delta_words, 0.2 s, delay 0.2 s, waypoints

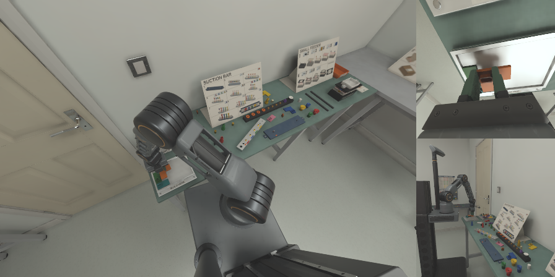R -248 732 288, 0 100 -1, 89 0 46, 26. Base. Camera 785, 0 84 54, 100 0 0

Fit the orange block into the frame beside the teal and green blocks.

R left 1 down 7 away 1 close 26 B500500500
